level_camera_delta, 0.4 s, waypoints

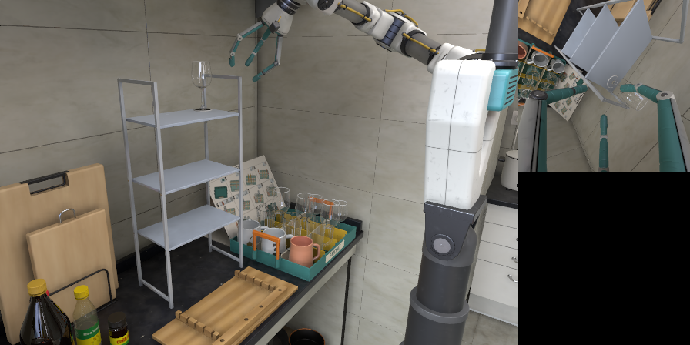R -39 51 1167, -53 77 34, -65 -63 43, 74, tips 0 -44 199, 37 22 199, -38 22 199. Base. Camera 746, 0 31 95, 100 -1 0

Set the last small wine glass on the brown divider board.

R438492517512496518501t500500500i499500500m501500500 B500500500
